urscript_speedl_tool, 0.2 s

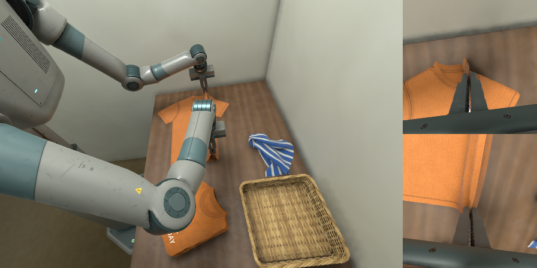R -34 689 437, 4 100 0, 100 -4 7, 4. L -63 689 870, 3 98 21, 100 -4 6, 5. Base. Camera 764, -10 79 61, 99 12 0

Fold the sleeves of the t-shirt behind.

speedl(in_tool([-0.004, -0.079, -0.091, -0.10, 0.00, 0.00]), a=5) # right
rq_move(243) # right
speedl(in_tool([0.020, -0.081, -0.087, -0.09, 0.00, -0.02]), a=5) # left
rq_move(242) # left
set_base([0.000, 0.000, 0.00])
